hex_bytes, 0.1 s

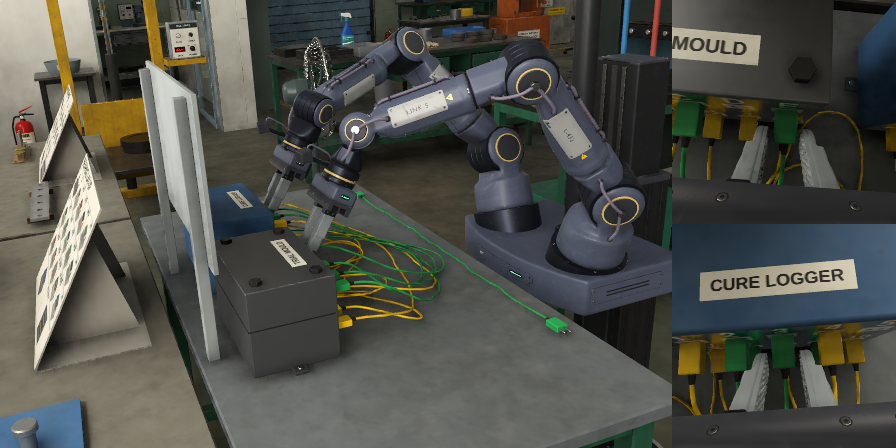R -169 476 1454, -46 86 -20, -38 1 93, 29. L -77 480 1222, -46 87 -18, -37 0 93, 29. Camera 1456, -2 35 94, 100 6 0

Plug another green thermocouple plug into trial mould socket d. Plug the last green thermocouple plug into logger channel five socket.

79E8487737D480484ABD076E7BE76D81D8017CDBCE
